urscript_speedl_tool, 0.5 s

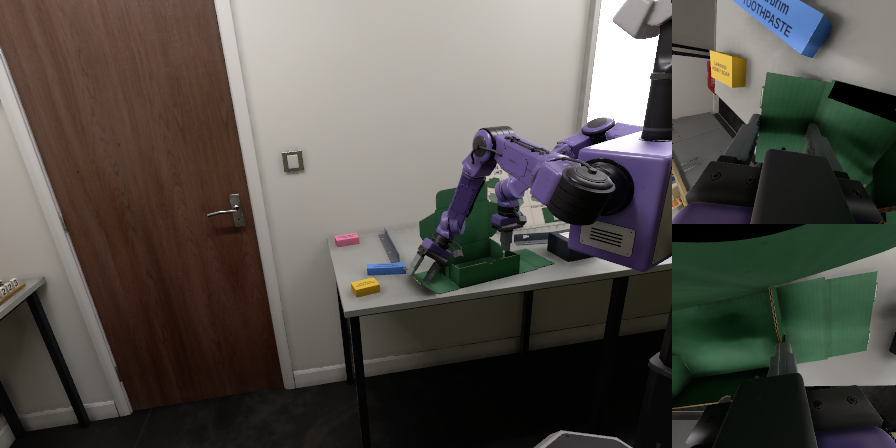R 541 621 1280, -1 100 1, 96 1 28, 0. L 219 657 1193, -59 79 -17, 76 61 24, 65. Base. Camera 695, -3 35 94, 100 10 0

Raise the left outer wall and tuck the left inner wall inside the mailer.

speedl(in_tool([0.000, 0.000, 0.000, 0.00, 0.00, 0.00]), a=5) # right
rq_move(255) # right
speedl(in_tool([0.001, -0.011, 0.048, -1.26, 0.00, 0.00]), a=5) # left
rq_move(38) # left
set_base([0.000, 0.000, -0.002])
